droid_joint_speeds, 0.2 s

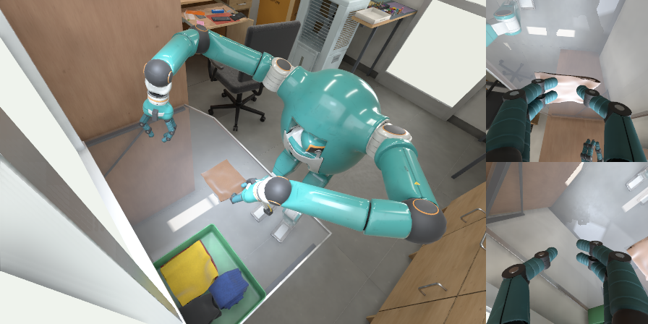R joints 120 82 -80 91 97 -90 -97, 573 -336 970, 14 -7 -99, -68 71 -15, 28, tips 0 -23 145, 12 22 146, -12 22 147. L joints 123 59 -95 105 -57 46 54, 471 -16 889, -9 -55 -83, 99 -9 -5, 28, tips 0 23 146, 12 -22 146, -12 -22 147. Torso joints 382. Base. Camera 814 228 1574, -50 -38 -78, -71 69 12

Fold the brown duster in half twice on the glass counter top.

[0.00, 0.00, 0.00, -0.01, 0.00, 0.00, -0.01, 0.77, 0.000, 0.000, 0.000, 0.000, 0.000, 0.000, 0.000, 0.000, 0.000, 0.26, -0.46, -0.06, -0.49, 0.06, 0.52, 0.18, 0.77, 0.000, 0.000, 0.000, 0.000, 0.000, 0.000, 0.000, 0.000, 0.000, 0.000, 0.000, 0.000, 0.00]
